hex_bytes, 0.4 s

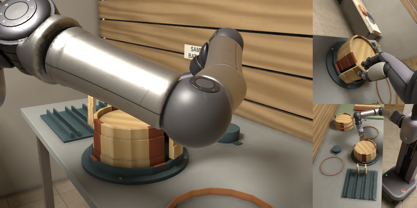R 45 244 712, -6 100 4, -82 -7 57, 4, tips 13 31 104, 20 47 106, 5 47 105, -8 36 47. Base. Camera 380, 0 29 96, 100 0 0

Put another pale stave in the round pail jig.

7EA8028057DB814801FFF800800800800800800800800800800800800800800800
